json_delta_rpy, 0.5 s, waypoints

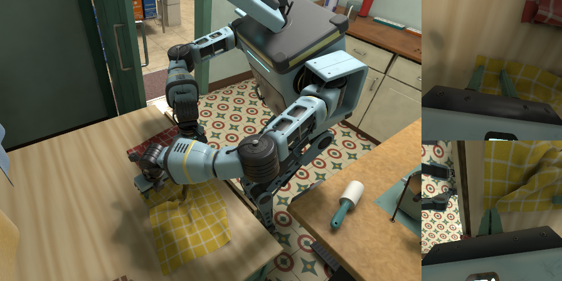R 450 102 224, -5 8 -100, 86 50 0, 2. L 621 178 179, 8 -20 -98, -93 -36 0, 36. Base. Camera 670 791 974, -29 -68 -68, -93 36 4

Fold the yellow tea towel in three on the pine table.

{"right": {"position": {"x": 0.6, "y": 0.0, "z": -0.1}, "rotation": {"roll": 0.0, "pitch": 0.0, "yaw": -0.1}, "grip": 0.03}, "left": {"position": {"x": -4.1, "y": -1.0, "z": -4.0}, "rotation": {"roll": 0.1, "pitch": 0.2, "yaw": 0.0}, "grip": 0.19}}
